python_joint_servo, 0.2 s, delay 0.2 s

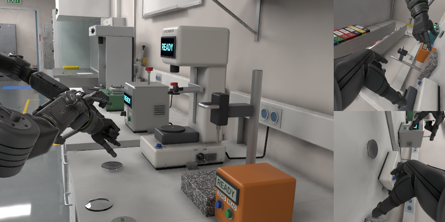R joints 50 49 -72 126 20 -54 -3, 501 -94 108, 66 -20 -72, 30 95 2, 60, tips 13 -11 103, 13 88 104, 5 37 62, -9 33 56, -18 33 51. L joints 59 68 -88 113 56 24 -14, 513 137 171, 70 -52 -50, -5 65 -75, 61, tips 13 10 103, 13 -89 104, 5 -37 63, -8 -34 55, -18 -33 50. Torso joints 795. Camera 325 -1039 408, 32 93 -19, 95 -32 3
right.servo_j([0.876, 0.860, -1.262, 2.198, 0.343, -0.949, -0.048])
right.gripper.move(0.060)
right.move_thumb(0.013, -0.011, 0.103)
right.move_index(0.013, 0.088, 0.104)
right.move_middle(0.005, 0.037, 0.062)
right.move_ring(-0.009, 0.033, 0.056)
right.move_little(-0.018, 0.033, 0.051)
left.servo_j([1.030, 1.180, -1.540, 1.970, 0.972, 0.411, -0.246])
left.gripper.move(0.061)
left.move_thumb(0.013, 0.010, 0.103)
left.move_index(0.013, -0.089, 0.104)
left.move_middle(0.005, -0.037, 0.063)
left.move_ring(-0.008, -0.034, 0.055)
left.move_little(-0.018, -0.033, 0.050)
torso.move(0.795)

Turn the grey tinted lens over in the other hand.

right.servo_j([0.898, 0.845, -1.287, 2.201, 0.332, -0.941, -0.058])
right.move_thumb(0.013, -0.010, 0.103)
right.move_index(0.014, 0.089, 0.104)
right.move_ring(-0.009, 0.033, 0.057)
right.move_little(-0.017, 0.032, 0.051)
left.servo_j([1.032, 1.181, -1.541, 1.969, 0.971, 0.411, -0.243])
left.gripper.move(0.060)
left.move_thumb(0.013, 0.011, 0.103)
